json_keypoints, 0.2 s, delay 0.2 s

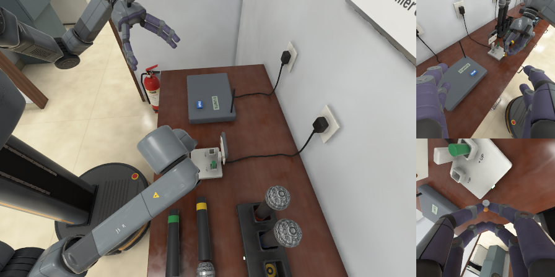R 592 -47 947, 4 49 -87, -73 -58 -36, 7, tips 22 -12 177, 22 14 177, -22 7 175, -22 -7 175. L 528 249 1125, 51 -61 -61, -77 -63 -2, 151, tips 22 88 176, 22 -88 176, -22 -88 176, -22 88 176. Camera 661 -380 1517, 4 54 -84, 100 -9 -1
{"right": {"points": [587.3, -106.2, 1051.3, 601.9, -39.7, 951.5, 582.2, -55.1, 942.0], "thumb": [21.7, -11.6, 176.7], "index": [22.1, 14.4, 176.8], "middle": [-22.1, 7.5, 174.9], "ring": [-22.1, -7.0, 174.8]}, "left": {"points": [465.9, 321.7, 1197.6, 461.4, 194.6, 1123.0, 593.9, 303.1, 1126.9], "thumb": [22.1, 87.6, 175.9], "index": [22.1, -87.7, 175.8], "middle": [-22.1, -87.7, 175.8], "ring": [-22.1, 87.7, 175.8]}}

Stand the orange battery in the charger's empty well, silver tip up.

{"right": {"points": [584.7, -91.8, 1059.9, 605.3, -38.8, 953.8, 594.4, -53.7, 946.1], "thumb": [21.7, -1.6, 172.8], "index": [22.1, -0.6, 170.8], "middle": [-22.1, -2.1, 170.5], "ring": [-22.1, 2.6, 170.6]}}
